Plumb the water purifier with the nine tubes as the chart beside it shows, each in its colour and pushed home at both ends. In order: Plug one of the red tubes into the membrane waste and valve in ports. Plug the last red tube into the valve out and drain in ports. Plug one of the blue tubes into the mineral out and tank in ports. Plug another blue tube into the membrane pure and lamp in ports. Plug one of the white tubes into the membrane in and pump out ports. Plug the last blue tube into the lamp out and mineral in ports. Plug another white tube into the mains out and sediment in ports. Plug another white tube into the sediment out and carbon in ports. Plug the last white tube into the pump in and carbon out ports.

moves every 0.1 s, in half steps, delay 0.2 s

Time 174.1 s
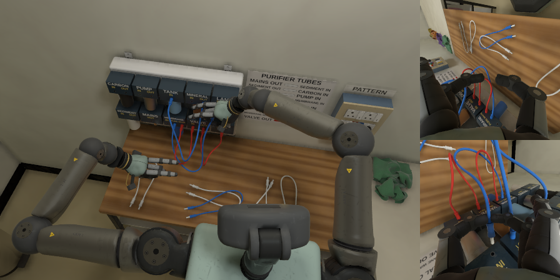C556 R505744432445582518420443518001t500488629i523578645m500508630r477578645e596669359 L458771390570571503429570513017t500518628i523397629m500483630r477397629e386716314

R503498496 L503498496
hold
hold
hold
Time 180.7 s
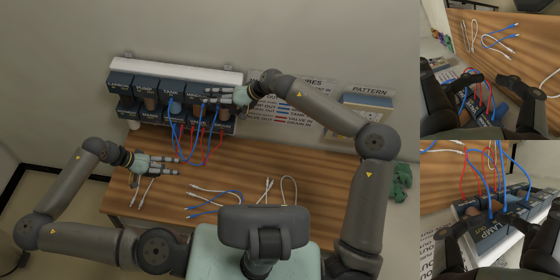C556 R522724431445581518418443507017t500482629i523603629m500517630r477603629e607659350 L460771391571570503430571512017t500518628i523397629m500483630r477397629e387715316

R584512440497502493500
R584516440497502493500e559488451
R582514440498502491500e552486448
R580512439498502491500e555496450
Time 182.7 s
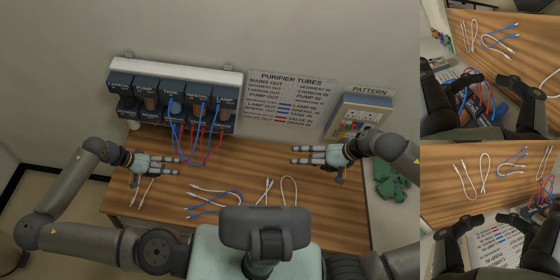C556 R595734378465592520409462515017t500482629i523603629m500517630r477603629e664671302 L460771391571570503430571512017t500518628i523397629m500483630r477397629e387715316

hold
hold
R500500498
R498500498
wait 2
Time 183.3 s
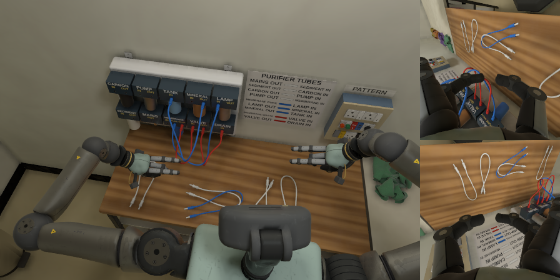C556 R595734378465592519409462515017t500482629i523603629m500517630r477603629e664671302 L460771391571570503430571512017t500518628i523397629m500483630r477397629e387715316

hold
B501504500
B501511500
L498500500 B500520500
B499529500
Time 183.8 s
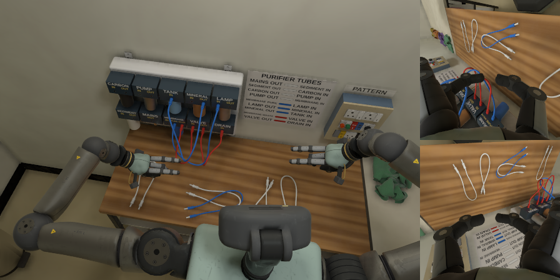C556 R595734378465592519409462515017t500482629i523603629m500517630r477603629e663671302 L460771391571570503430570512017t500518628i523397629m500483630r477397629e386715317

B500538501
B500545501
B500551500
B500556500
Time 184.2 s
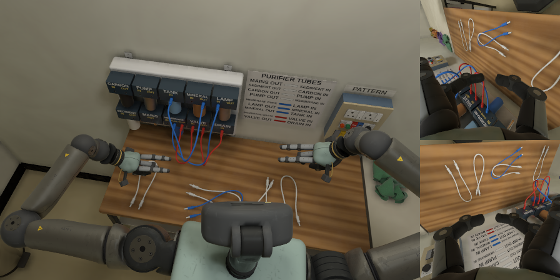C556 R583734380465592519409462515017t500482629i523603629m500517630r477603629e651671304 L448771393571570503430570512017t500518628i523397629m500483630r477397629e374715318

B500560501
B500563501
B500564501
B500566501
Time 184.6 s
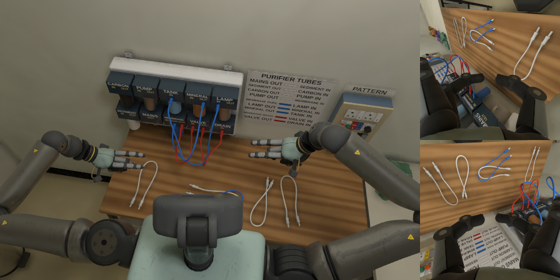C556 R559734385465592519409462515017t500482629i523603629m500517630r477603629e627671309 L424771397571570503430570512017t500518628i523397629m500483630r477397629e350715322

B500565501
B500563500
B500558500
B500554501
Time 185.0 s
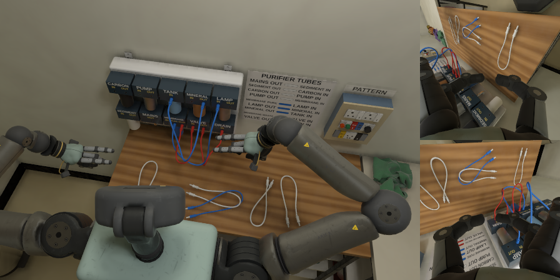C556 R529734390465592519409462515017t500482629i523603629m500517630r477603629e599671314 L394771402571570503430571512017t500518628i523397629m500483630r477397629e322715327

B500548501
B500541500
B500534500
B500526501
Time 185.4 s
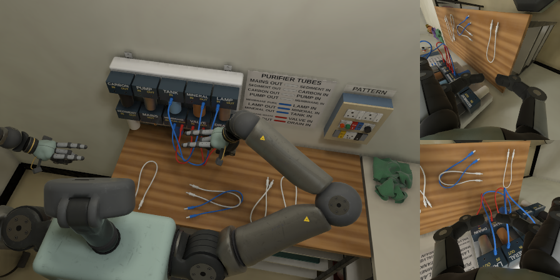C556 R505734394466592519408463515017t500482629i523603629m500517630r477603629e575671318 L370771406571570503430571512017t500518628i523397629m500483630r477397629e298715331

B500517500
B500508500
hold
hold
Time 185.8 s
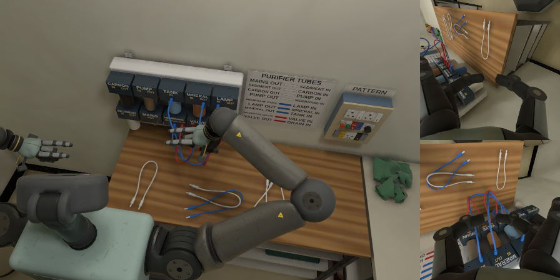C556 R493734396466592519408463515017t500482629i523603629m500517630r477603629e563671320 L358771408572570503430571512017t500518628i523397629m500483630r477397629e286715333

hold
hold
hold
hold
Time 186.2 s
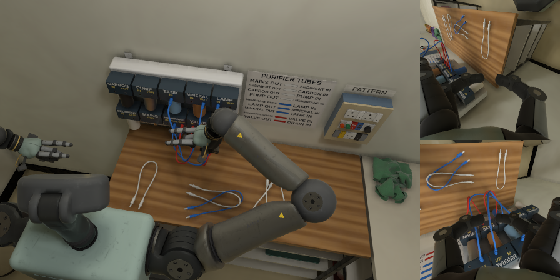C556 R494734396465592519409462515017t500482629i523603629m500517630r477603629e563671320 L359771408571570503430570512017t500518628i523397629m500483630r477397629e285715333

hold
hold
R477504495502490498500
R444510494502480498500
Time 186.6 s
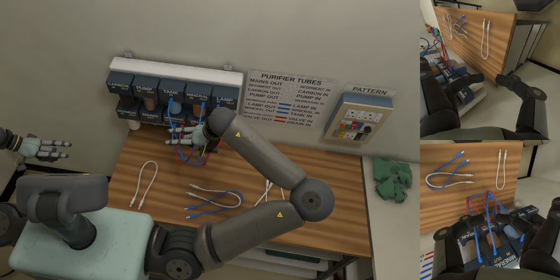C556 R493734396465592519408462515017t500482629i523603629m500517630r477603629e562671320 L358771408571570503430571512017t500518628i523397629m500483630r477397629e285715333

R415516495503472496500
R399520495505466495500e454466562
R393522494505462495500e445464568
R393522492505462497500e440470573
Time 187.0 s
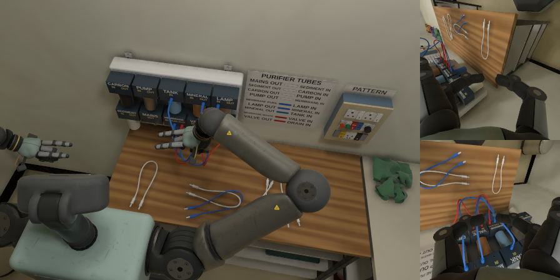C556 R482736396465592516407464502017t500482629i523603629m500517630r477603629e559668327 L358771408571570503430570512017t500518628i523397629m500483630r477397629e285715333

R399520493505462497500e436476572
R407520495505464497500e433482568
R421520498505464497500e436488560
R436520501507464497500e442492551
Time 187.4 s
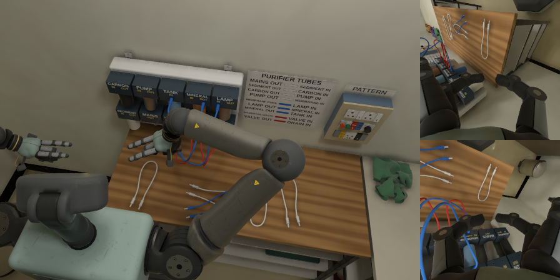C556 R459741395465593509409469474017t500482629i523603629m500517630r477603629e545661342 L358771408571570503430571512017t500518628i523397629m500483630r477397629e285715333

R448520503507462497500e446494544
R456522503505462497500
R464520505505464497500
R468520508505464495500
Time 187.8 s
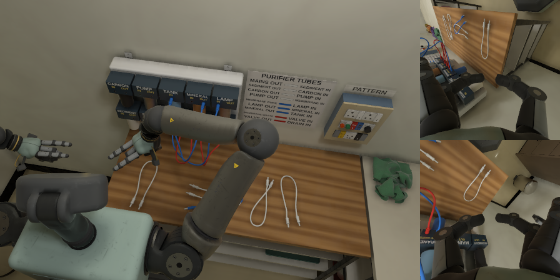C556 R443746395467594503419473448017t500482629i523603629m500517630r477603629e531658354 L358771408571570503430571512017t500518628i523397629m500483630r477397629e285715332

R470520508505464495500
R470522506507464495500
R472524506507462495500
R476524505505462497500e447498520
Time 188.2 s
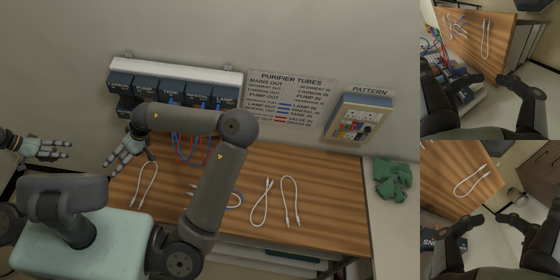C556 R435751397471596497436478427017t500482629i523603629m500517630r477603629e520658361 L358771408571570503430571512017t500518628i523397629m500483630r477397629e285715332

R481526504505464497500
R481528502505464495500
R484534501505464495500
R488536499505464495500
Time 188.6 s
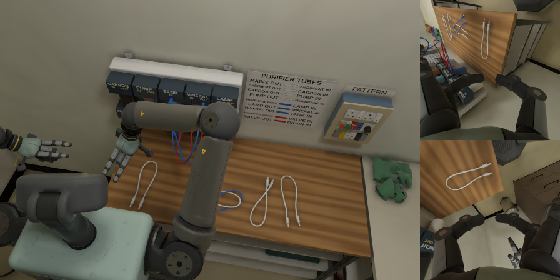C556 R429757399475597493459483410017t500482629i523603629m500517630r477603629e509657365 L358771408571570503430571512017t500518628i523397629m500483630r477397629e285715332

R493540496507464495500
R498546491507462495500
R504552489505464497500
R509556486505464497500e462514515
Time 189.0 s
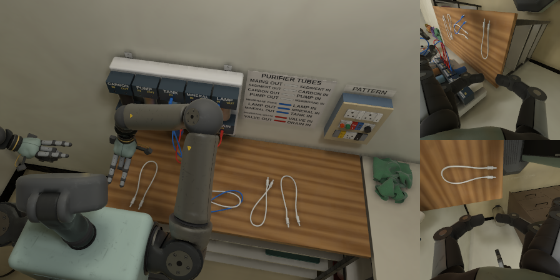C556 R426765399482598490485487402017t500482629i523603629m500517630r477603629e499659369 L358771408571570503430571512017t500518628i523397629m500483630r477397629e285715332

R509558486505464495500
R509558486505464495500
R509560486505462495500
R512560484505462495500
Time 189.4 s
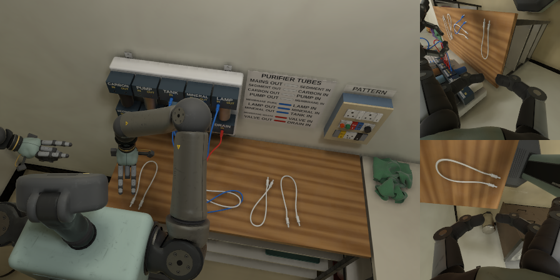C556 R427778397488599489513491401017t500482629i523603629m500517630r477603629e492662372 L358771408571570503430571512017t500518628i523397629m500483630r477397629e285715332

R510558484507464495500e476534519
R510558484507464495500e488548528
R511558486505464495500e491558531
R511560486505464495500e494560529
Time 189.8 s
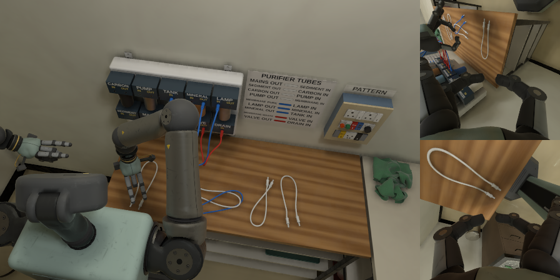C556 R429791394495599491540493409017t500482629i523603629m500517630r477603629e485668376 L358771408571570503430571512017t500518628i523397629m500483630r477397629e285715332

R509560486505464495500e494566527
R507556485505464495500e495562523
R507544487505472497500e493546515
R506530491504482499500e494530509
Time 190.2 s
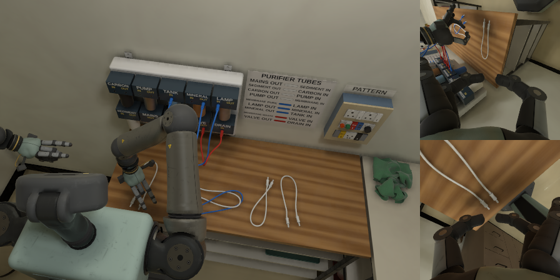C556 R431805392501600493564494423017t500482629i523603629m500517630r477603629e484681382 L358771408571570503430571512017t500518628i523397629m500483630r477397629e285715332

R505514495502490498500e495516505
R503504496
hold
hold
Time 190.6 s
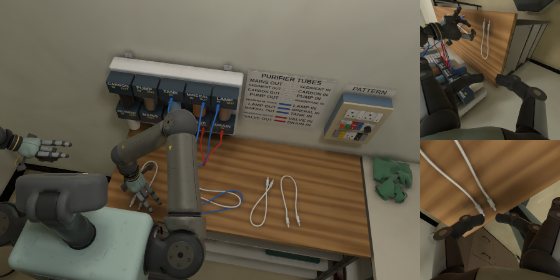C556 R432812390504600496575494434017t500482629i523603629m500517630r477603629e483688385 L358771408571570503430571512017t500518628i523397629m500483630r477397629e285715332

R504516499e505528507
R508534500e514550513
R508538500502498502500
R508532500
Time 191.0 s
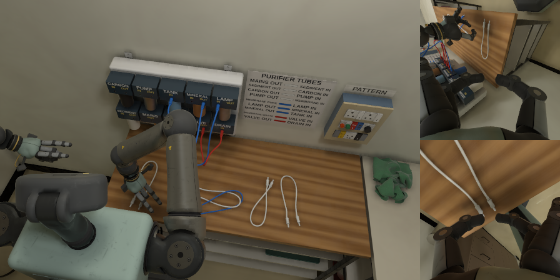C556 R433814390505600496575494435017t500482629i523603629m500517630r477603629e484690385 L358771408571570503430571512017t500518628i523397629m500483630r477397629e285715332

R504518499
hold
R500500498
hold
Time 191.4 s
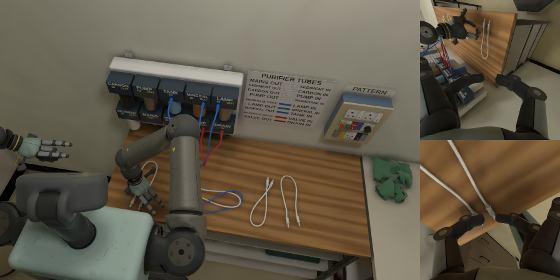C556 R434821391504600497576495435017t500482629i523603629m500517630r477603629e485697387 L358771408571570503430571512017t500518628i523397629m500483630r477397629e285715332

hold
hold
R500524498e503538505
R500548498e505564507
R501546496
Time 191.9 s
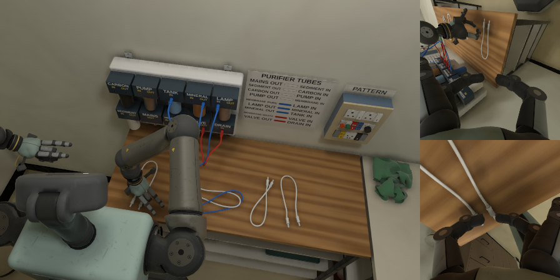C556 R434821391504600497576495435017t500482629i523603629m500517630r477603629e485697387 L358771408571570503430571512017t500518628i523397629m500483630r477397629e285715332

R502532498e498540502
R500522498500500500500e504532503
R501516496e504526503
Re504518503
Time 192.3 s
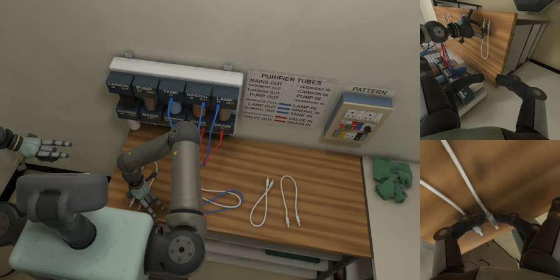C556 R434830391504600497576495435017t500482629i523603629m500517630r477603629e486708388 L358771408571570503430571512017t500518628i523397629m500483630r477397629e285715332

R502500498
hold
Rt500502500m500499500
Rt500506500m500496500
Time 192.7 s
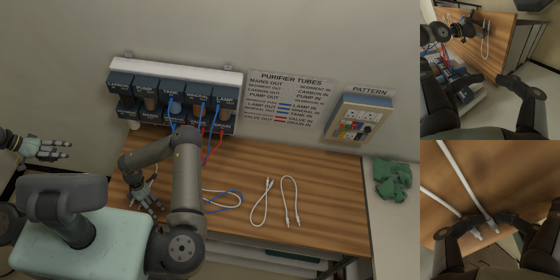C556 R434833391504600496576495435017t500482629i523603629m500517630r477603629e487712388 L358771408571570503430571512017t500518628i523397629m500483630r477397629e285715332

Rt500505500
Rt500504500m500496500
Rt500503500m500495500
Rt500503500
Rt500499500m500499500
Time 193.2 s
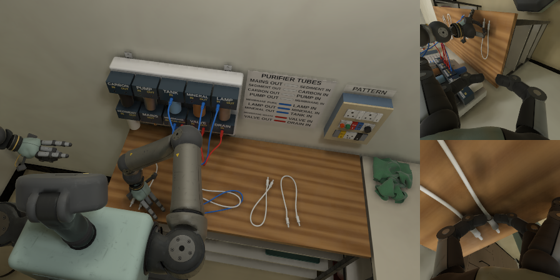C556 R434832391504600496576495435009t500486629i523603629m500513630r477603629e487712388 L358771408571570503430571512017t500518628i523397629m500483630r477397629e285715332

Rt500506496i500497503m500489493r500498502
Rt500513490i500494505m500478483r500495504
Rt500520485i500494505m500471475r500494505
Ri500494505m500473478r500494505
